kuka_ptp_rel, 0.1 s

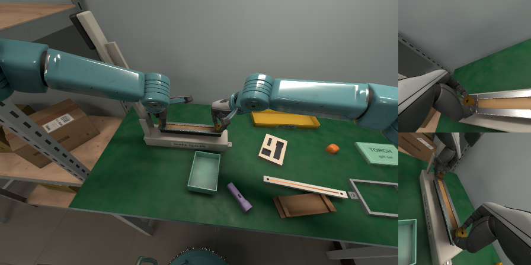R joints 97 30 -97 99 61 -55 47, 548 -49 109, -1 -1 -100, 84 54 -1, 10, tips 16 30 124, 15 65 125, 6 44 69. L joints 114 26 -121 101 63 -76 114, 561 167 110, 0 0 -100, -84 -54 0, 11, tips 14 -28 124, 16 -63 125, 6 -44 69. Torso joints 280. Base. Camera 157 4 513, 66 3 -75, 5 -100 0

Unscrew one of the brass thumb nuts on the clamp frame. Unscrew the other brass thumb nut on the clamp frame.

R: PTP_REL {A1 -0.67, A2 0.09, A3 0.84, A4 -3.39, A5 9.59, A6 2.00, A7 -16.34}
R: GRIP(0.0)
L: PTP_REL {A1 -1.10, A2 -2.65, A3 0.79, A4 -4.20, A5 3.49, A6 -3.95, A7 5.21}
L: GRIP(0.0)
L: SET_middle({middle_x 0.0, middle_y -0.1, middle_z -1.4})
